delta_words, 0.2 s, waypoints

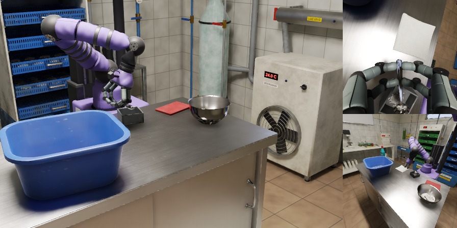R -236 514 1483, -38 92 -12, -79 -25 56, 6, tips 18 -12 130, 18 11 130, -18 10 131, -18 -10 131. Camera 619, 0 35 94, 100 1 0

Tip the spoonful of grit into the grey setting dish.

R right 9 up 18 away 4 tipnear 7 ccw 1 tipleft 9 close 6t500508495i499487492m499486490r499514492
